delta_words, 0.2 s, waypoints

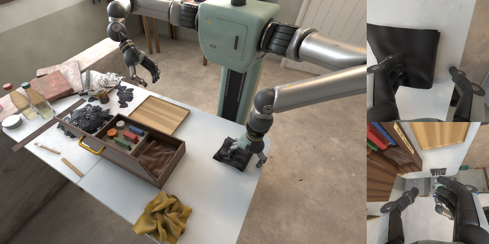R -164 488 683, 52 66 -54, 67 8 74, 38, tips 0 -29 145, 23 28 147, 0 27 147, -23 28 146. L 226 709 429, -1 100 0, 81 1 -59, 90, tips 0 55 145, 23 -53 147, 0 -53 146, -23 -53 146. Base. Camera 729, -3 74 67, 100 4 0

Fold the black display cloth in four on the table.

R right 0 open 1t500499500i500500500m500501500r500500500 L down 2 close 1t500500500i500500500m500500500r500500500
